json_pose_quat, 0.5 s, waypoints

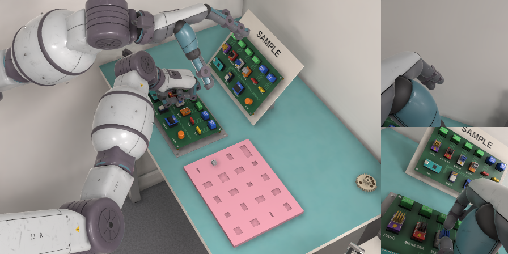R 849 -98 854, 11 0 -99, 84 -53 9, 6, tips 24 39 133, 27 77 136, 9 55 82. L 709 -326 1266, 21 -72 -66, -97 -10 -21, 119, tips 21 14 152, 30 -130 154, 6 -130 154. Base. Camera 35 -747 1988, 51 38 -77, 60 -80 0
{"right": {"position": [0.849, -0.098, 0.854], "rotation": [0.025, 0.874, 0.482, 0.048], "gripper": 0.006, "thumb": [0.024, 0.039, 0.133], "index": [0.027, 0.077, 0.136], "middle": [0.009, 0.055, 0.082]}, "left": {"position": [0.709, -0.326, 1.266], "rotation": [0.198, 0.647, -0.641, 0.362], "gripper": 0.119, "thumb": [0.021, 0.014, 0.152], "index": [0.030, -0.130, 0.154], "middle": [0.006, -0.130, 0.154]}, "base": [0.000, 0.000, 0.000]}

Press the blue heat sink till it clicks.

{"right": {"position": [0.840, -0.093, 0.865], "rotation": [-0.007, 0.874, 0.485, 0.039], "middle": [0.009, 0.055, 0.092]}, "left": {"thumb": [0.021, 0.013, 0.152]}}
